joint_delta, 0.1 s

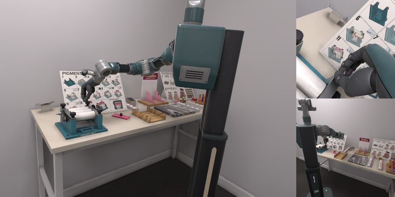R joints 56 48 -70 108 30 -86 86, 568 -188 929, 2 2 -100, 87 -49 1, 1, tips 30 46 119, 23 61 126, 6 64 125, -10 43 56, -22 42 51. Torso joints 755. Base. Camera 127 768 1213, 9 -97 -24, -99 -12 9

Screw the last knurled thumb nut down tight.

R507501505505512491491512t497491503i499500499m500504500r500499501l501499501 B500500499
